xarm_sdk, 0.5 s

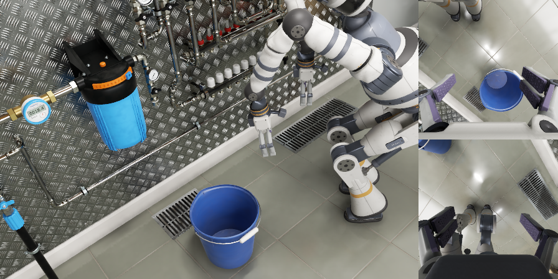R 264 -96 547, -1 0 -100, 0 -100 0, 120. L 408 187 538, -19 0 -98, 0 100 0, 120. Camera 392 1298 1498, 16 -75 -64, -99 -11 -12
right.set_servo_cartesian([264.0, -96.0, 547.2, -179.9, 0.6, 0.0])
right.set_gripper_position(850)
left.set_servo_cartesian([408.0, 186.5, 538.3, -179.9, -11.1, -180.0])
left.set_gripper_position(850)

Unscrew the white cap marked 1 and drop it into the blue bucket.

right.set_servo_cartesian([261.6, -96.5, 492.4, -179.8, 2.8, 0.0])
left.set_servo_cartesian([404.5, 186.8, 474.0, -180.0, -13.9, -180.0])
